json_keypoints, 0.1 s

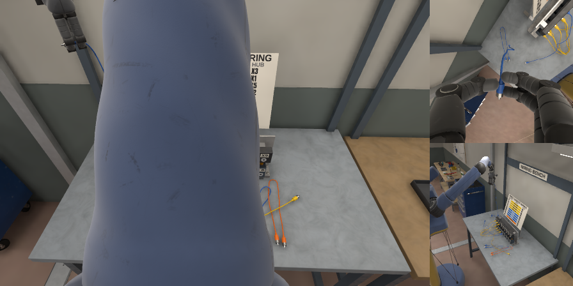R 884 149 568, 15 12 -98, -82 -54 -20, 5, tips 0 -16 158, 15 9 161, -15 14 161. Base. Camera 157 -264 853, 72 -1 -70, -2 -100 0
{"arm": {"points": [865.4, 133.7, 686.1, 894.1, 155.3, 570.9, 873.7, 142.0, 566.0], "thumb": [0.0, -16.1, 158.1], "index": [15.2, 8.7, 160.7], "middle": [-15.2, 13.6, 160.6]}, "base": [0.0, 0.0, 0.000]}

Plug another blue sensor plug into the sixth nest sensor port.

{"arm": {"points": [854.6, 134.6, 696.1, 881.4, 152.7, 580.1, 863.6, 144.3, 576.4], "thumb": [0.0, -5.8, 152.1], "index": [15.2, -1.2, 154.7], "middle": [-15.2, 3.5, 155.4]}}
